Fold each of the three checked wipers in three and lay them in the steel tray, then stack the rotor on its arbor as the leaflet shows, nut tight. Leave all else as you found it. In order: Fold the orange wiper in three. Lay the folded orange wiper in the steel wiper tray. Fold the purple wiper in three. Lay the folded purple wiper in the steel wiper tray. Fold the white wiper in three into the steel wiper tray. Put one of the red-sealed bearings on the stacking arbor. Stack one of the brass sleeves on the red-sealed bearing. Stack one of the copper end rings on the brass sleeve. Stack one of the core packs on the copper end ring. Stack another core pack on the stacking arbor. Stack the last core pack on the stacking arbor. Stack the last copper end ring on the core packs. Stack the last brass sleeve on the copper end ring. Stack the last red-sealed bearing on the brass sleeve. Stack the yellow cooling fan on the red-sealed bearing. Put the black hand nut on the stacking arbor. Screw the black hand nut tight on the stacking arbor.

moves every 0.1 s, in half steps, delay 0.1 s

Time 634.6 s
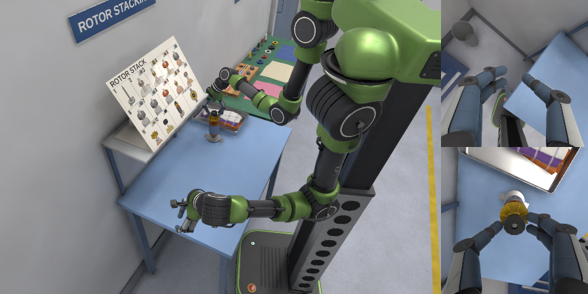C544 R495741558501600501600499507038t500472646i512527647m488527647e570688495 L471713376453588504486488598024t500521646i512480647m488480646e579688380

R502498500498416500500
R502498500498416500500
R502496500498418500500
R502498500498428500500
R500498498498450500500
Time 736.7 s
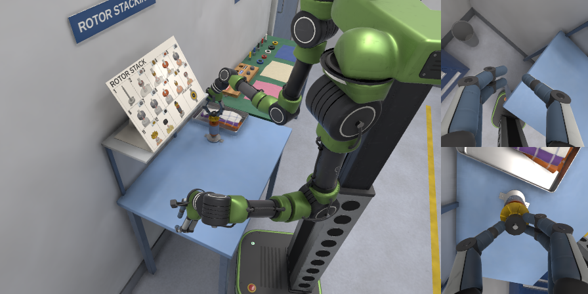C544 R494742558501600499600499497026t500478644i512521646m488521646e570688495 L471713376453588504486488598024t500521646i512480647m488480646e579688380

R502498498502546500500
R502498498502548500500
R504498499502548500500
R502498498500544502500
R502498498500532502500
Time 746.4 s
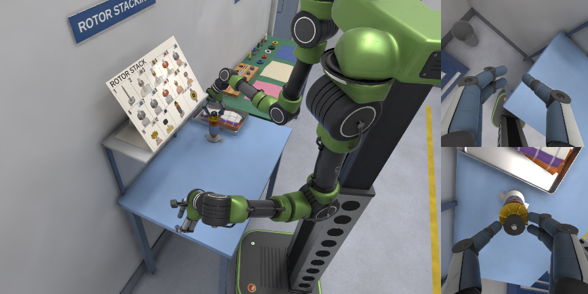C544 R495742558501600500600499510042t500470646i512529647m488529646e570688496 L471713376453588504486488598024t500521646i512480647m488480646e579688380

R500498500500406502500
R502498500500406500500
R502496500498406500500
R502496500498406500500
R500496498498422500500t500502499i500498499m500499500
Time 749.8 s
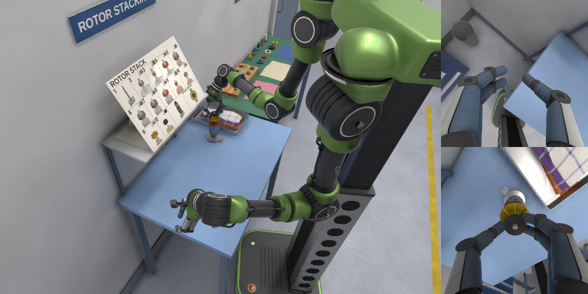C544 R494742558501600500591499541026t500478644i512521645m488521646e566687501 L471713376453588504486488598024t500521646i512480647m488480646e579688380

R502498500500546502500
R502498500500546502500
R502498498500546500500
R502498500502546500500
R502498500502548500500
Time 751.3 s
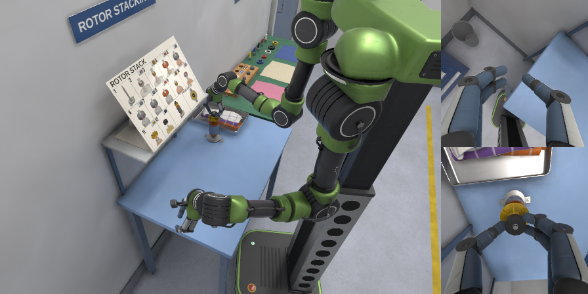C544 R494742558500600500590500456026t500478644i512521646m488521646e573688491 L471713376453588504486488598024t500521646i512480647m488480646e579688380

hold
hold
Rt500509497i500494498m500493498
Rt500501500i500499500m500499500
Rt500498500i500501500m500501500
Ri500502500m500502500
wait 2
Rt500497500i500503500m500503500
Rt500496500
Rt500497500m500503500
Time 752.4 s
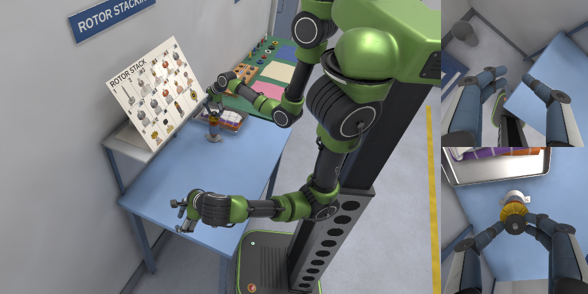C544 R494742558500600500589500455032t500475644i512524646m488524646e573688491 L471713376453588504486488598024t500521646i512480647m488480646e579688380

R502498500t500498500i500502500m500503500
R502498500500484500500t500499501i500502501
R502498500500456500500t500499501i500502501
R502498498500430500500t500499501
R502498500500416502500i500501500
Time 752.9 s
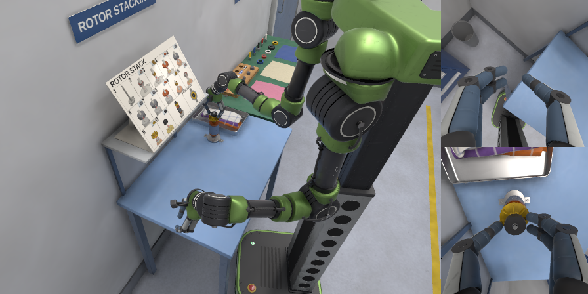C544 R494742558501600500593499462040t500471645i512528647m488528646e573688492 L471713376453588504486488598024t500521646i512480647m488480646e579688380

R502498500500410502500t500499500
R502498500500408502500
R500498500500406502500
R500498500500406500500
R500498500498406500500
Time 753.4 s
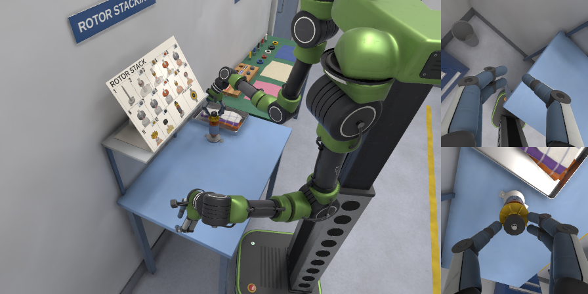C544 R495742558501600500597499522041t500470645i512529647m488528646e569688497 L471713376453588504486488598024t500521646i512480647m488480646e579688380

R500498500498406500500
R500496500498406502500
R502496500498406502500
R502496498498422500500t500502500i500498500
R503498496500450500500t500506499i500495499m500496500
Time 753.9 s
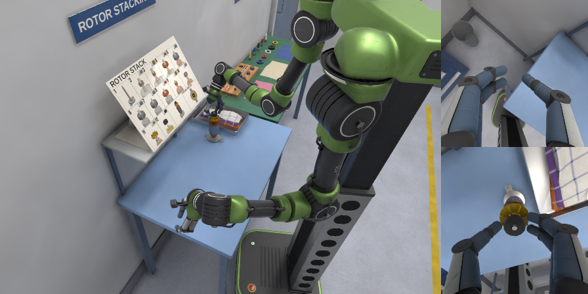C544 R494742558500600500563499577042t500470645i512529647m488528646e561685506 L471713376453588504486488598024t500521646i512480647m488480646e579688380

Rt500502499i500498499m500499500
R503498496500492500500t500506498i500495499m500495499
Rt500498501i500501501m500501501
Rt500498501
Rt500500501i500500501m500500501
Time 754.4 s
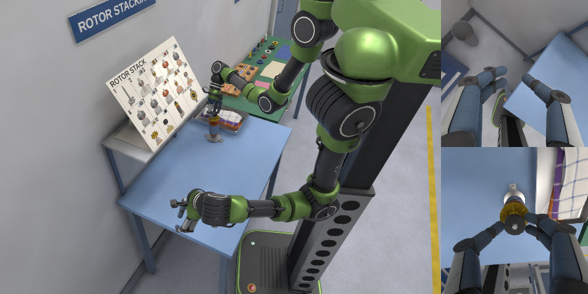C544 R495742558500600500545500589035t500474645i512525646m488526646e559684508 L471713376453588504486488598024t500521646i512480647m488480646e579688380

Rt500507499i500495499m500495499
Rt500502500i500498500m500497500
Rt500504499i500496499m500496499
Rt500509497i500493498m500493498
Rt500516494i500487496m500488496
Rt500517494i500487496m500487496
Rt500518494i500486496m500487496
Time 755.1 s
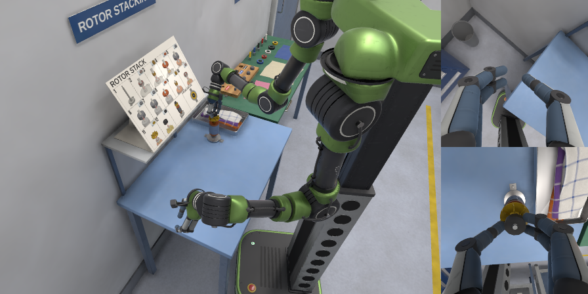C544 R494742558501600500545500589027t500477644i512521646m488521646e559684508 L471713376453588504486488598024t500521646i512480647m488480646e579688380

Rt500517494
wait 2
R502498500500514500500
R502498500500530500500
R502498500500540500500
R502498500500546500500
R502498500500546502500
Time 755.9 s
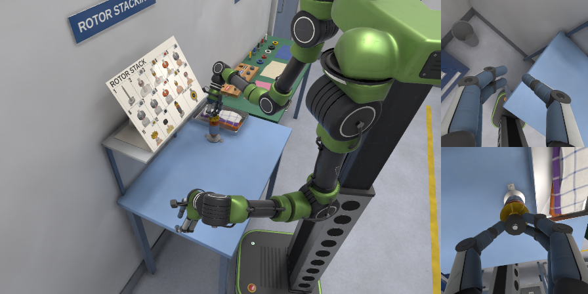C544 R494742558501600500558499582026t500478644i512521646m488521646e560685507 L471713376453588504486488598024t500521646i512480647m488480646e579688380

R502498500500548502500
R502498500500546502500
R502498500500546500500
R502498500500546500500
R502498500500548500500
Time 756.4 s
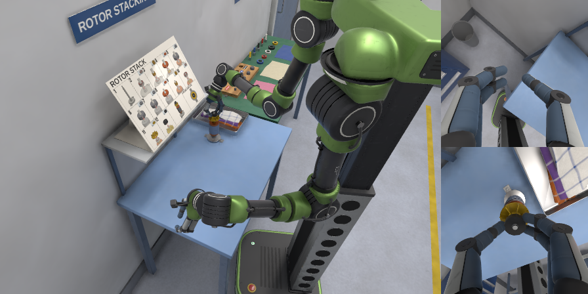C544 R494742558501600500581500559026t500478644i512521646m488521646e564686503 L471713376453588504486488598024t500521646i512480647m488480646e579688380

R502498500500548500500
R502498500500548500500
R502498500502546500500
R502498500502546502500
R502498500502546502500
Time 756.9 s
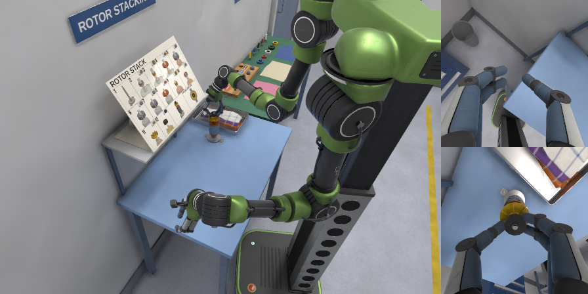C544 R494742558501600499596499529026t500478644i512521646m488521646e567687499 L471713376453588504486488598024t500521646i512480647m488480646e579688380

R502496498500546502500
R502498500500538500500
R502498500500528500500
R502498498500496500500
hold
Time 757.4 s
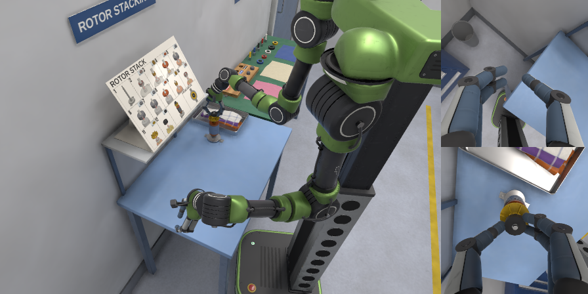C544 R494742558501600499600500505026t500478644i512521646m488521646e570688495 L471713376453588504486488598024t500521646i512480647m488480646e579688380

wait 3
Rt500519493i500485495m500485495
Rt500523491i500481493m500482494
Rt500523490
Rt500524490i500480493
hold
R502498500500504500500
R502498500500508502500
R502498500500512502500
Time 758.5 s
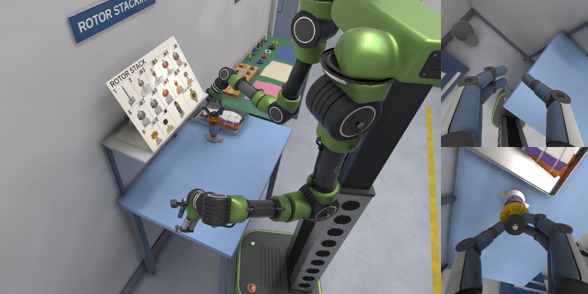C544 R494742558501600499599499510026t500478644i512521646m488521646e569688496 L471713376453588504486488598024t500521646i512480647m488480646e579688380

R502498498500514502500
R502498498500514500500
R502498498500514500500
R502498500500514500500
R502498498502514500500
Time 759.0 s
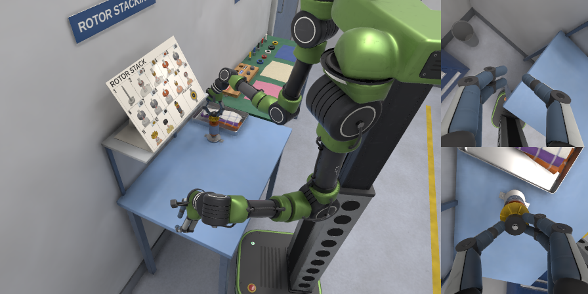C544 R494742558500600499600500502026t500478644i512521646m488521646e570688495 L471713376453588504486488598024t500521646i512480647m488480646e579688380

R502498498502512500500m500481493
hold
R502498500500508502500
hold
R502498498500506500500
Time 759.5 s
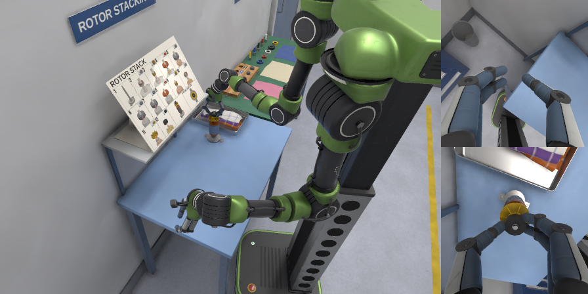C544 R494742558500600500600500496026t500478644i512521646m488521646e571688494 L471713376453588504486488598024t500521646i512480647m488480646e579688380

R502498498500506500500
R502498498500506500500
R502498498500508500500
hold
R502498498500506502500
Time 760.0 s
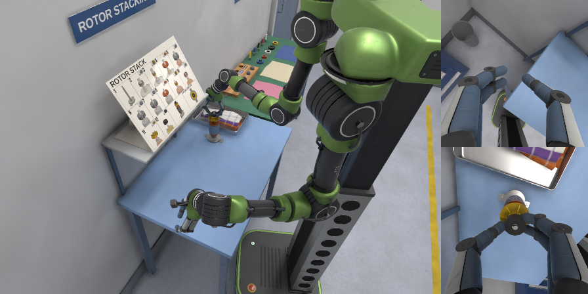C544 R494742558501600499600499493026t500478644i512521646m488521646e571688494 L471713376453588504486488598024t500521646i512480647m488480646e579688380

R502498498500506502500
R502498500500508502500
R502498500500510500500
R502498500500512500500
R502498498500514500500
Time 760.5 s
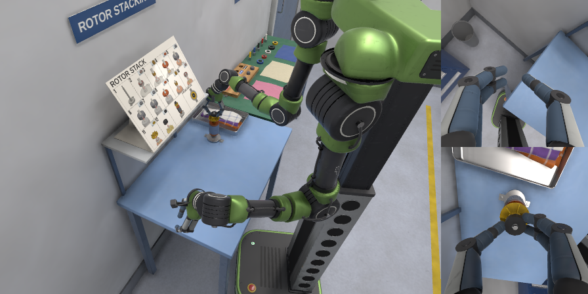C544 R494742558500600499599500490026t500478644i512521646m488521646e571688494 L471713376453588504486488598024t500521646i512480647m488480646e579688380

R502498498500514500500
hold
hold
hold
R502498498500500500500
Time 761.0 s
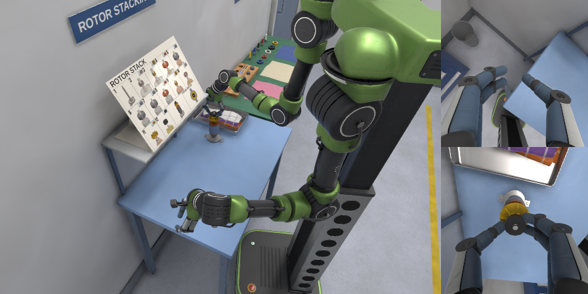C544 R494742558501600499599499484026t500478644i512520646m488521646e571688493 L471713376453588504486488598024t500521646i512480647m488480646e579688380

hold
hold
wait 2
R502498498500506500500
R502498498500508500500
R502498498500510500500
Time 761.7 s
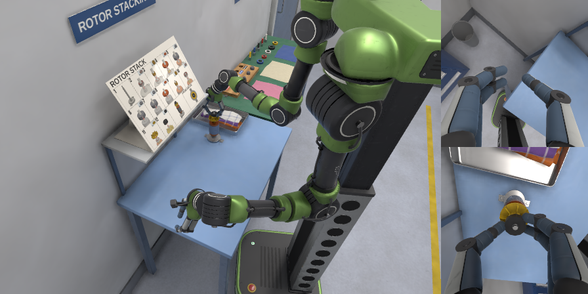C544 R494742558501600499599499485026t500478644i512520646m488521646e571688494 L471713376453588504486488598024t500521646i512480647m488480646e579688380

R502498498500512502500
R502498498500514502500
R502498498500514500500
R502498498500514500500
R502498498500512500500
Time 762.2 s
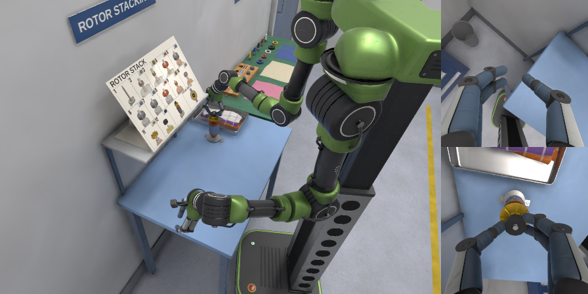C544 R494742558501600499598499480026t500478644i512520646m488522646e571688493 L471713376453588504486488598024t500521646i512480647m488480646e579688380

R503498496500512500500
hold
hold
R501498494500506500500t500523491i500482493m500479492
R501498494
